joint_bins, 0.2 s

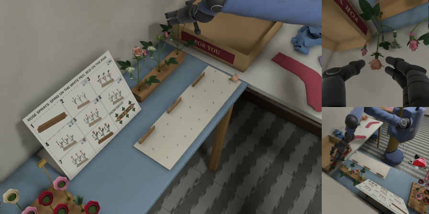R joints 52 127 -54 94 -68 -26 58, 228 -1180 269, 1 -80 -60, 100 5 -6, 55, tips 0 -39 177, 15 38 178, -15 38 178. Torso joints 473. Base. Camera 730 -60 1183, -22 -58 -78, -94 35 0

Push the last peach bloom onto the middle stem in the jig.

128 130 130 131 125 129 130 92 128 128 128 128 128 128 128 128 128 128 128 128 128
